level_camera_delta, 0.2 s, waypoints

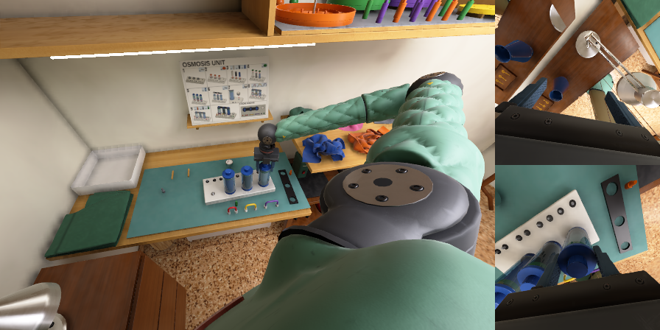R 86 674 616, 0 100 0, 100 0 -4, 58. L -644 322 -113, 0 100 0, 73 0 68, 110. Base. Head -43 46. Camera 836, 0 73 69, 100 0 0

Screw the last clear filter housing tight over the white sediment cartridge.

R499500501500556500494 L500500500500500500500 B500500500 E501500
